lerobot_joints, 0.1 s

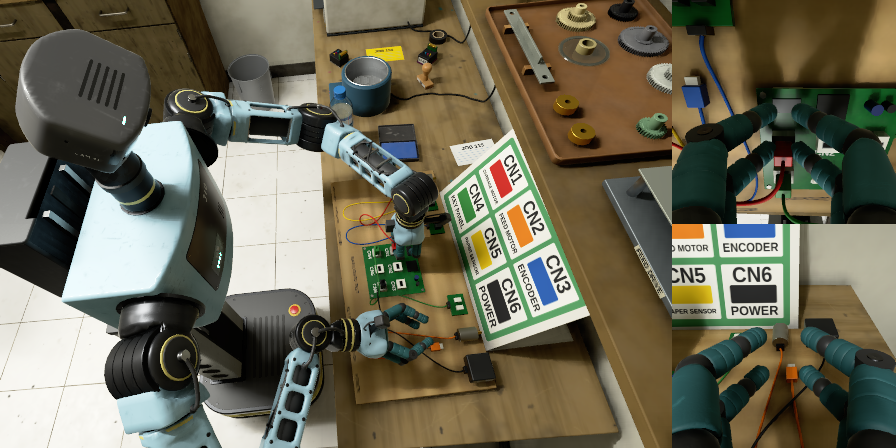R joints 26 60 -63 139 -21 -72 173, 480 -180 114, 94 1 -34, 1 -100 0, 26, tips 19 -21 131, 19 21 131, -19 21 131, -19 -21 131. L joints 63 16 -67 82 62 -100 148, 495 45 47, -1 1 -100, 0 -100 -1, 10, tips 19 13 131, 19 -13 131, -19 -14 131, -19 13 131. Torso joints 653. Base. Camera 349 -366 879, -1 51 -86, 99 -9 -7
{"right_j1.pos": 26.1, "right_j2.pos": 60.3, "right_j3.pos": -62.9, "right_j4.pos": 138.9, "right_j5.pos": -20.5, "right_j6.pos": -71.9, "right_j7.pos": 172.6, "right_grip.pos": 23, "right_thumb_x.pos": 18.6, "right_thumb_y.pos": -21.0, "right_thumb_z.pos": 131.1, "right_index_x.pos": 18.6, "right_index_y.pos": 21.1, "right_index_z.pos": 131.1, "right_middle_x.pos": -18.6, "right_middle_y.pos": 21.1, "right_middle_z.pos": 130.8, "right_ring_x.pos": -18.6, "right_ring_y.pos": -20.9, "right_ring_z.pos": 131.1, "left_j1.pos": 63.2, "left_j2.pos": 16.2, "left_j3.pos": -67.2, "left_j4.pos": 82.3, "left_j5.pos": 62.2, "left_j6.pos": -100.5, "left_j7.pos": 148.3, "left_grip.pos": 9, "left_thumb_x.pos": 18.6, "left_thumb_y.pos": 13.4, "left_thumb_z.pos": 130.9, "left_index_x.pos": 18.6, "left_index_y.pos": -13.1, "left_index_z.pos": 131.2, "left_middle_x.pos": -18.6, "left_middle_y.pos": -13.8, "left_middle_z.pos": 131.2, "left_ring_x.pos": -18.6, "left_ring_y.pos": 13.2, "left_ring_z.pos": 130.7, "t1.pos": 652.9, "forward.pos": 0.0, "left.pos": 0.0, "turn_left.pos": 0.0}

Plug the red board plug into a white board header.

{"right_j1.pos": 26.2, "right_j2.pos": 60.2, "right_j3.pos": -62.9, "right_j4.pos": 138.8, "right_j5.pos": -20.4, "right_j6.pos": -71.9, "right_j7.pos": 172.5, "right_grip.pos": 23, "right_thumb_x.pos": 18.6, "right_thumb_y.pos": -21.1, "right_thumb_z.pos": 131.1, "right_index_x.pos": 18.6, "right_index_y.pos": 20.2, "right_index_z.pos": 131.0, "right_middle_x.pos": -18.6, "right_middle_y.pos": 21.4, "right_middle_z.pos": 130.7, "right_ring_x.pos": -18.6, "right_ring_y.pos": -21.0, "right_ring_z.pos": 131.0, "left_j1.pos": 62.6, "left_j2.pos": 16.6, "left_j3.pos": -67.7, "left_j4.pos": 83.3, "left_j5.pos": 61.1, "left_j6.pos": -99.5, "left_j7.pos": 148.7, "left_grip.pos": 9, "left_thumb_x.pos": 18.6, "left_thumb_y.pos": 13.0, "left_thumb_z.pos": 131.8, "left_index_x.pos": 18.6, "left_index_y.pos": -13.0, "left_index_z.pos": 131.4, "left_middle_x.pos": -18.6, "left_middle_y.pos": -3.2, "left_middle_z.pos": 127.4, "left_ring_x.pos": -18.6, "left_ring_y.pos": 3.9, "left_ring_z.pos": 127.5, "t1.pos": 652.7, "forward.pos": 0.1, "left.pos": -0.1, "turn_left.pos": 0.0}
